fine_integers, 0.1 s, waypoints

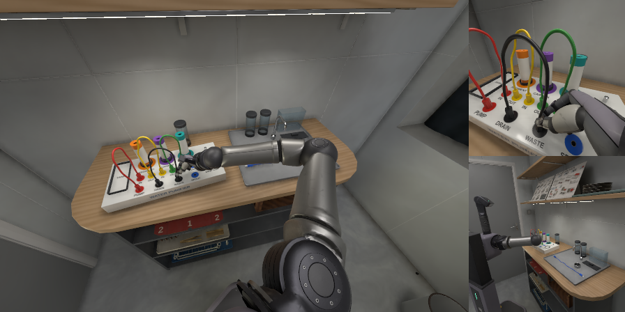R 539 -156 940, 23 68 -70, 92 -39 -8, 0, tips 13 34 105, 14 48 107, 5 38 53, -9 36 47. Base. Head -43 45. Camera 105 -56 1411, 53 -48 -70, -68 -74 0
53867,-15575,93953,-21243,-13468,-8306,0,1342,3422,10527,1395,4784,10658,536,3769,5258,-853,3612,4679,0,0,0,-7424,7799

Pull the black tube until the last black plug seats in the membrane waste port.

53893,-15684,91457,-21384,-13372,-8026,0,1551,6205,9132,1906,1668,9057,537,3769,5245,-851,3616,4672,-6,-1,2,-7266,7699
